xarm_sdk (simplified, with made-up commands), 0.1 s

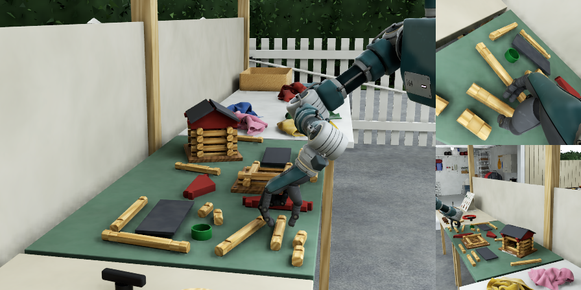R 496 150 44, -1 0 -100, 94 -33 -1, 33, tips 15 23 124, 23 71 126, 6 71 125, -10 40 66, -21 39 60. Base. Camera 811 1352 524, -13 -96 -23, -99 14 -1
arm.set_servo_cartesian([496.4, 149.7, 43.6, -179.2, 0.2, 70.8])
arm.set_gripper_position(290)
arm.move_thumb(15.2, 23.2, 124.2)
arm.move_index(23.4, 71.0, 125.7)
arm.move_middle(6.4, 70.8, 125.1)
arm.move_ring(-10.0, 40.4, 66.1)
arm.move_little(-21.1, 39.3, 59.8)
base.move(0.0, 0.0, 0.0)

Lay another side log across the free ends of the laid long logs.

arm.set_servo_cartesian([495.9, 148.6, 23.2, -179.3, 0.1, 70.8])
arm.set_gripper_position(292)
arm.move_thumb(15.3, 23.0, 124.2)
arm.move_middle(6.3, 71.1, 125.1)
arm.move_ring(-10.0, 40.5, 65.5)
arm.move_little(-21.5, 39.3, 59.1)
